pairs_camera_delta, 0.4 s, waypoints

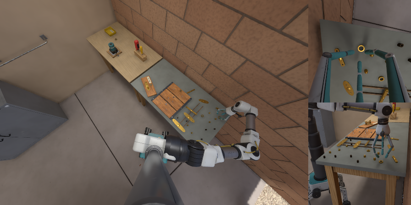R 710 137 1101, 0 37 93, -93 34 -13, 40, tips 0 -26 199, 22 13 200, -23 13 200. Base. Camera 1123, -1 -36 -93

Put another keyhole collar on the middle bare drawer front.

position x=+14 y=+12 z=+2 rotation rx=+0.0 ry=-0.1 rz=-0.9 thumb thumb_x=+0 thumb_y=+0 thumb_z=+0 index index_x=+0 index_y=+0 index_z=+0 middle middle_x=+0 middle_y=+0 middle_z=+0 | base forward=+0 left=+0 turn_left=+0.0
